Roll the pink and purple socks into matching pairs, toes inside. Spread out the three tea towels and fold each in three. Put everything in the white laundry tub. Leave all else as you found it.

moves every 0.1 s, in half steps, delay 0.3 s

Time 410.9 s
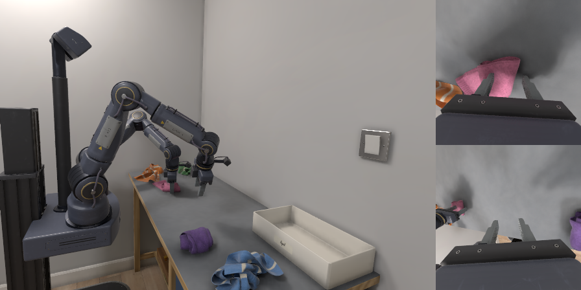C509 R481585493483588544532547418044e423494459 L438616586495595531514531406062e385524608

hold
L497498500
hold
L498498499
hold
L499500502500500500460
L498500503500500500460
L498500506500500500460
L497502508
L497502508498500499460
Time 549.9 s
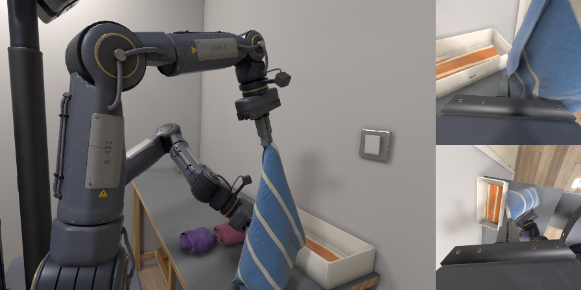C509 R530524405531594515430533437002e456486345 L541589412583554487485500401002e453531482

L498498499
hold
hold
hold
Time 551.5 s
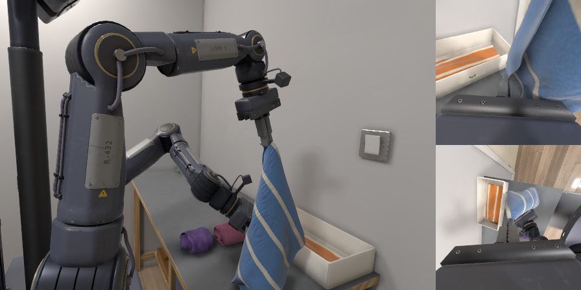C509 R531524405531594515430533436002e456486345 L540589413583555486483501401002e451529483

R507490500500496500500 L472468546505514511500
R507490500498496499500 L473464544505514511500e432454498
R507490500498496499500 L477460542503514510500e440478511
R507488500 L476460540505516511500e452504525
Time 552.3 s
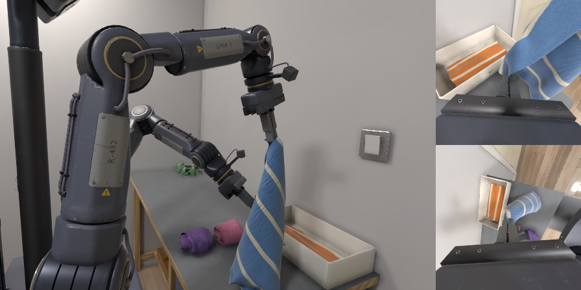C509 R534520406530594515433532433002e458487349 L530575431570567475465502406002e425516488

R508482499500496497500 L481454536526518504500
R508482499500496497500 L483452534526518504500
R508482499501494496500 L484448533529518504500e491496499
R508482499501496496500 L486448529528518503500
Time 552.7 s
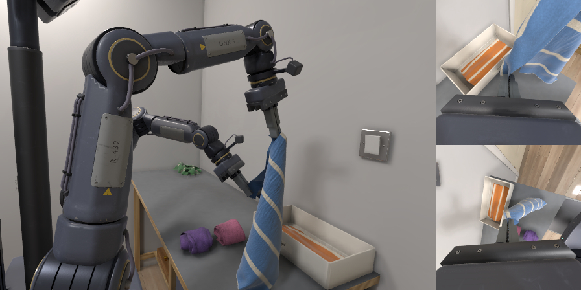C509 R536517406532593516437534430002e460487350 L526565439564573477452515414002e420517490

R510482497501496496500 L486446529526518504500
R510482500499494494500 L487446528526518504500
R508484499498494496500 L490444525529518504500
R508484499500494497500 L493444520526514504500
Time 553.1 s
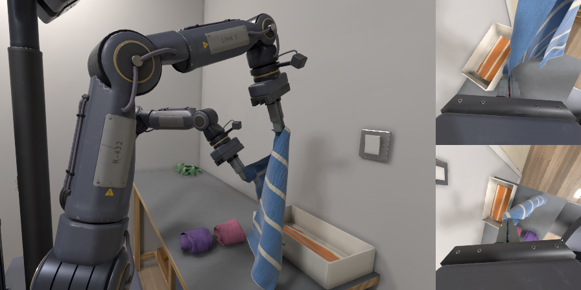C509 R538513406534592517441536428002e461487351 L523554447559579484440530426002e418515489

R510486500501494496500 L494444518524510505500
R512488501499494494500 L495442516519506504500
R512486501499494492500 L495440516518504506500e521488481
R512486501500494493500 L497440518518502506500
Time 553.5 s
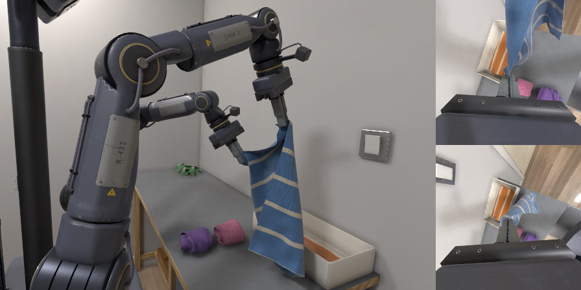C509 R541510406536592518445537425002e463488352 L521542452555583494431541440002e419511485

R512488501499492494500 L500440517518502506500
R513488502499492494500 L501436516516502505500
R512488504500492493500 L504436515516502505500
R512488504500492493500 L504434515518502506500
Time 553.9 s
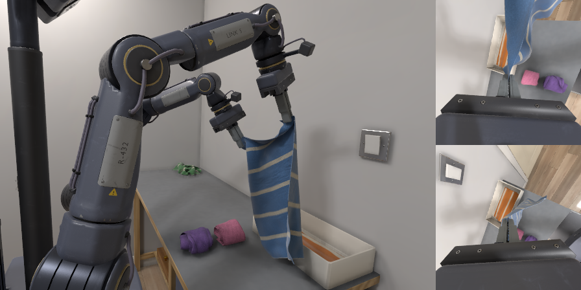C509 R544507407539590520450539422002e464488353 L520529456551586504427545448002e424508480

R510490503497492493500 L505434514518502506500
R510492503499494494500 L505436511516502505500
R510492503499494494500 L505444511515500503500
R509492501 L505458506512500501500
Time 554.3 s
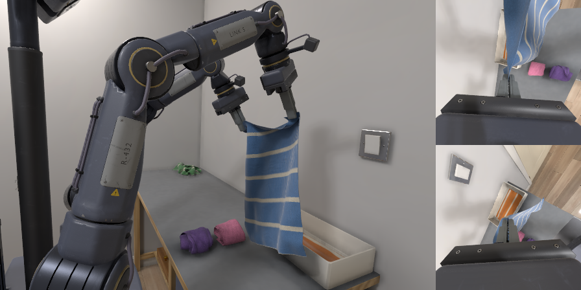C509 R547505408542588521457540419002e466489355 L521515460547587514424548456002e431505472

R504494501500496497500 L503470502509500501500
R500496500 L500484500
R498498499 L498494499
hold
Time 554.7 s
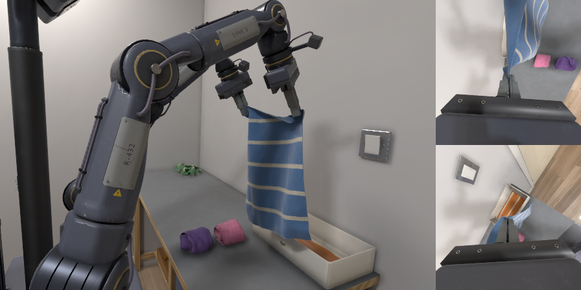C509 R549504409544587522461540417002e467490355 L523505462545586521423550461002e438503464

hold
hold
hold
hold
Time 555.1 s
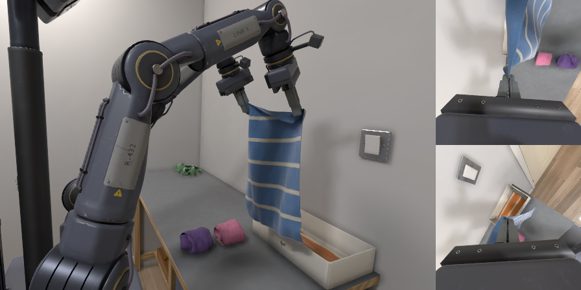C509 R549504409544587522462541417002e467490355 L523504462545586523423550461002e438503464

hold
hold
B500505500
B500513500
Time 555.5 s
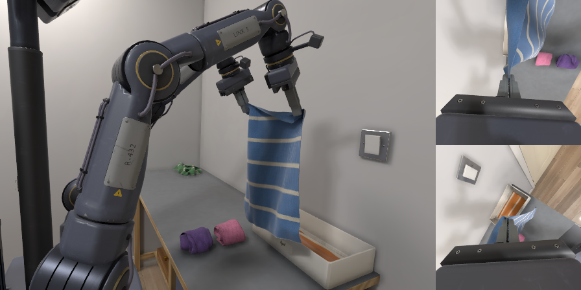C509 R549504409544587522462541417002e467490355 L523504462545586522423550461002e438503464

L496498502500502500500 B500523499
B500533499
B501541499
B501548500
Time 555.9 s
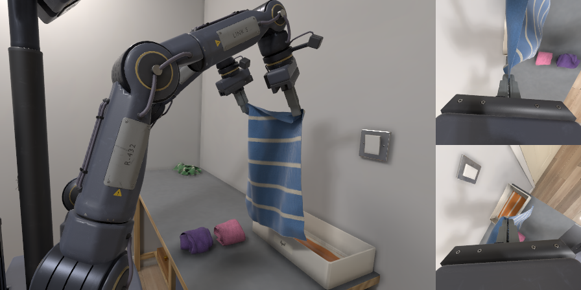C509 R548504412544587523462541417002e465490360 L522504465545586523423550461002e436503468

B501554499
B500559499
B500563499
B500568499
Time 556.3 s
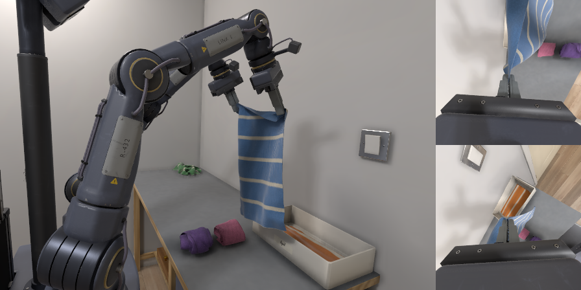C509 R540504429544587522462541417002e456490378 L513504482545587522422550462002e427503487

B501569499
B501570499
B501568499
B501563499
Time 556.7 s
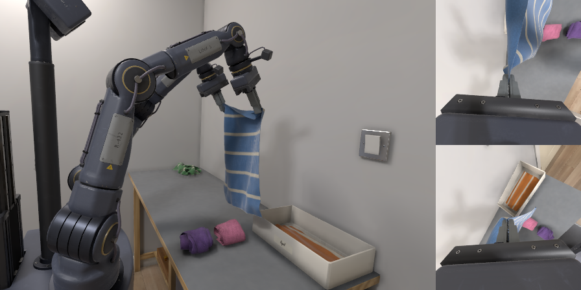C509 R527504453544587522462541417002e443490404 L501503507545586522422550462002e415503512

B501561499
B500555499
B500551499
B501542499
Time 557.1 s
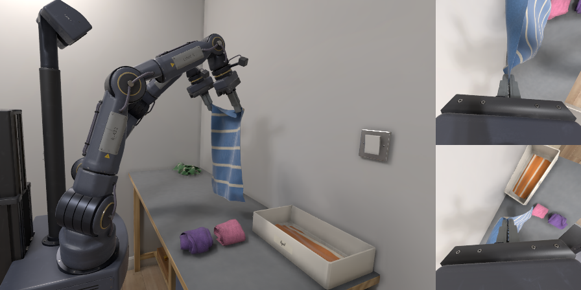C509 R514504480545587522461541417002e430490429 L488504533545586522422550462002e403503538

B501534499
B500525500
B500516500
B500506500
